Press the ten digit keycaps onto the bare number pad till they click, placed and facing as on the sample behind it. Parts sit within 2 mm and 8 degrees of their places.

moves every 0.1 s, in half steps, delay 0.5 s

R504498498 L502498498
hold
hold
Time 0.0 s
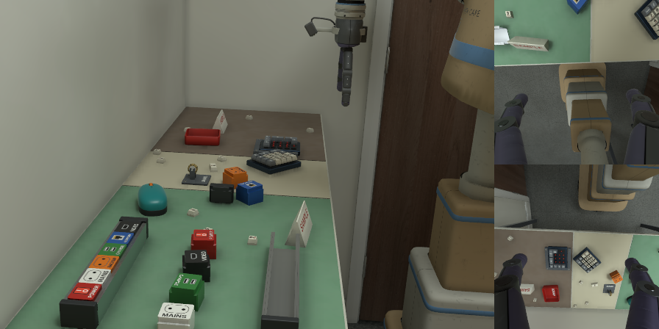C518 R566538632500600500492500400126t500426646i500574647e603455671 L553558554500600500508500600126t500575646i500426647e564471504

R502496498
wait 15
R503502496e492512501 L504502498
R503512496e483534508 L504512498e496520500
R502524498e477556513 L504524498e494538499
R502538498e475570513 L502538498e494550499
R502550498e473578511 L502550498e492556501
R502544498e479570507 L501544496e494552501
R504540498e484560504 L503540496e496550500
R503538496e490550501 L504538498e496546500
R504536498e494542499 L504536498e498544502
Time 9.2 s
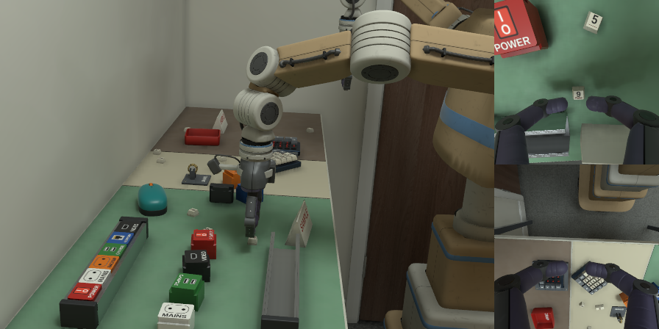C518 R567572632500600500492500400020t500481630i500518630e597498676 L508616506500600500512500599021t500519630i500482631e556526484

Li500505500
Lt500497500i500505500
Lt500498500i500505500
Lt500501500i500501499
Lt500499498i500504497
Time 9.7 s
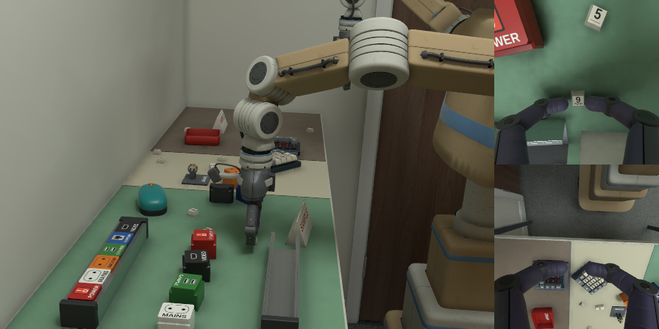C518 R567572632500600500492500400020t500481630i500518630e597498676 L509621506500600500511500599016t500516630i500484631e555529484

Lt500497497i500507495
Li500505497
Lt500495498i500507497
hold
L504494500i500508497
L508470503500498500500t500495497
L517440508500494500500
L537418526500484500500
L562416545500472498500
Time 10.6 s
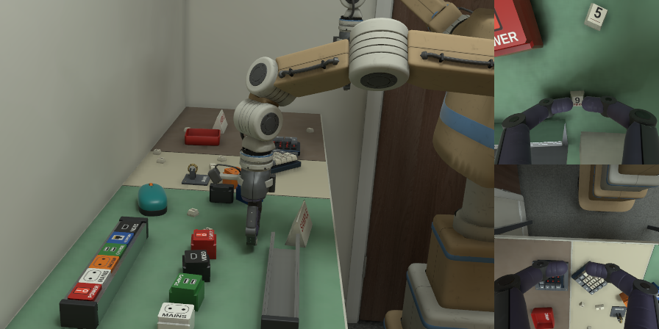C518 R567572632500600500492500400020t500481630i500518630e597498676 L509621506500600500511500599010t500514630i500488630e555529484

L584444562500460498500e511458495
L602476576500452498500e509468505
L611496583500450498500e502484520
L615498584500448498500e500486534
L602498574500452498500e499490542
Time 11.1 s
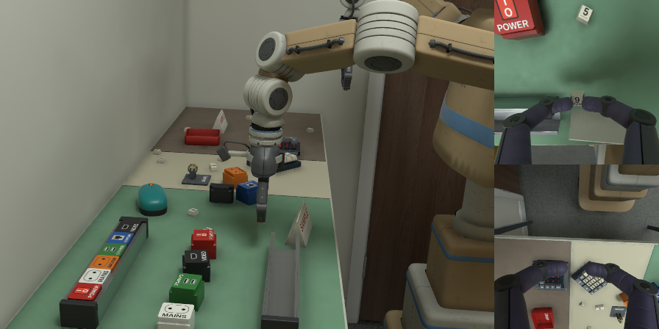C518 R567572632500600500492500400020t500481630i500518630e597498676 L516606512500600500499500600009t500514630i500488631e558519481

L587498564502460498500e499494542
L564500546502470498500
L542500527502482498500
L522500511500492498500
hold
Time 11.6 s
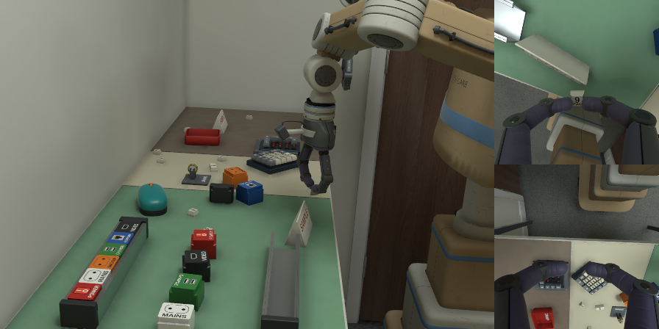C518 R567572632500600500492500400020t500481630i500518630e597498676 L541603531499600499460500592009t500514630i500488631e559513483

hold
L502498498502500500500
hold
hold
hold
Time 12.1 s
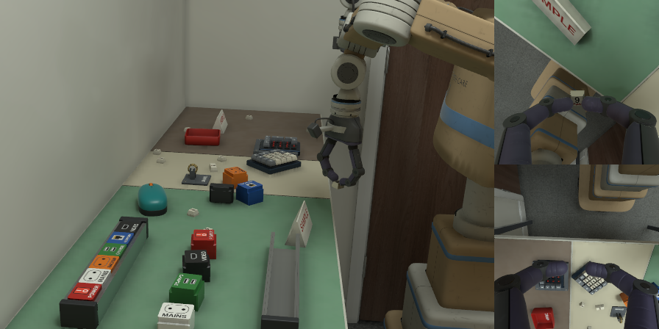C518 R567572632500600500492500400020t500481630i500518630e597498676 L553604540500600499443500582009t500514630i500488631e559513491

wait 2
L500498496
hold
L502498498
hold
Lt500494497i500509495
B502499497
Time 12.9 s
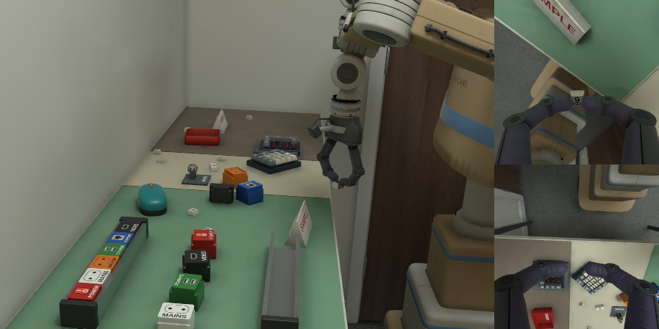C518 R567572632500600500492500400020t500481630i500518630e597498676 L552604540500600500443500582009t500514630i500488631e559513491

B506496489
B513491478
B520486465
B526481453
B530478445
B535474436
B538472431
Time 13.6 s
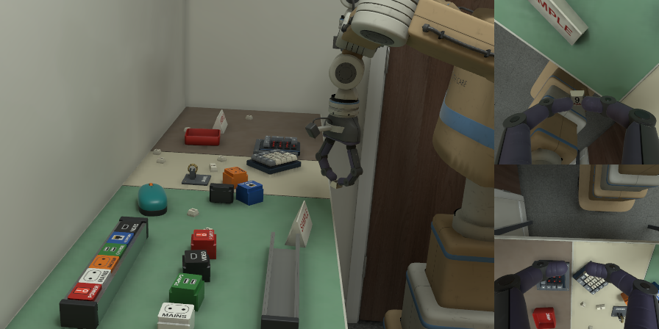C518 R567572633500600500491500400020t500481630i500518630e597498677 L551604542500600500444500583009t500514630i500488631e557513492

B541469425
B542468424
B542468424
B541469426
B539471428
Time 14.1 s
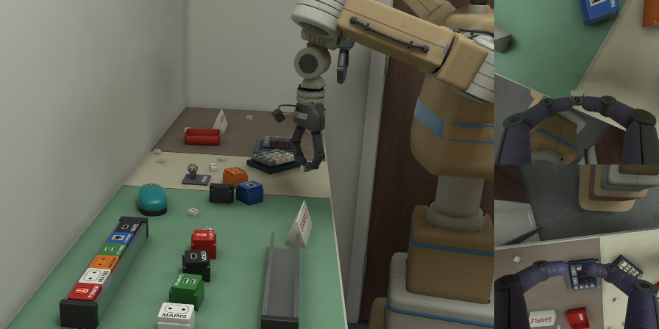C518 R568572657500600500473500404020t500481630i500518630e606498694 L536604570500600500460500591009t500514630i500488631e533513520

B536474434
B531477444
B527480452
B520485464
B515490474
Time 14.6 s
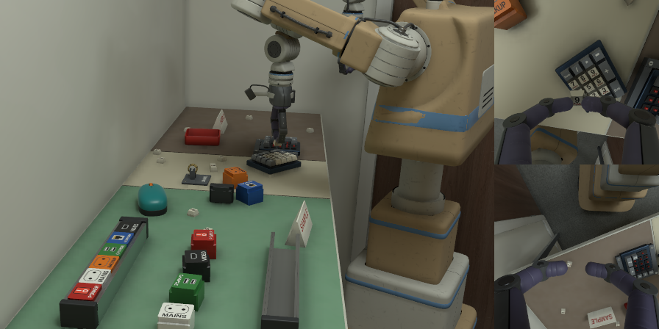C518 R578572693500600500447500415020t500481630i500518630e625498719 L524604618500600500487500599009t500514630i500488631e507513571

B508495487
R499496494
hold
hold
hold
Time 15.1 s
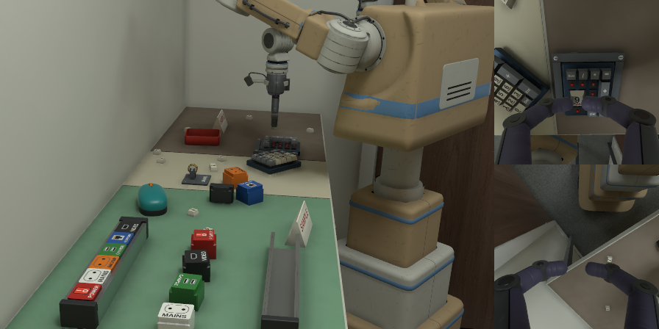C518 R593572717500600500431499428020t500481630i500518630e645498733 L524604655500600500508500600009t500514630i500488631e497513614

hold
hold
hold
L502500498
L502512500
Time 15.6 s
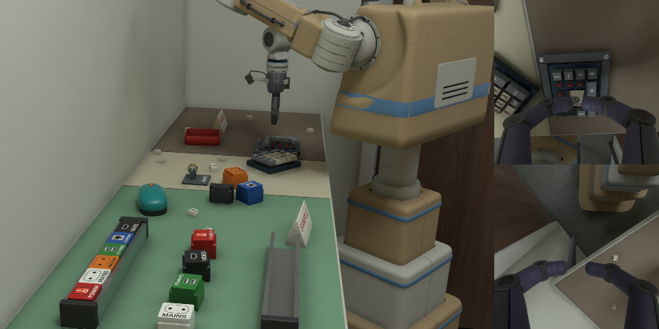C518 R594572718500600500430500429020t500481630i500518630e645498733 L524604657500600500509500600009t500514630i500488631e497513616

L502526504500502500500
L502536502
L502538500
L502532498
L501520496
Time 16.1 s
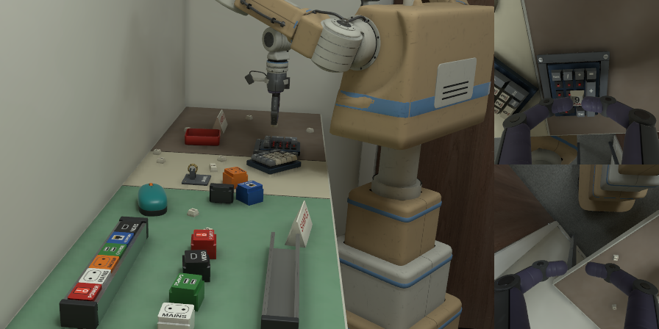C518 R594572719500600500430500429020t500481630i500518630e645498733 L524604658500600500509500600009t500514630i500488631e497513616

L501512496
L500506498
L500502498
hold
hold
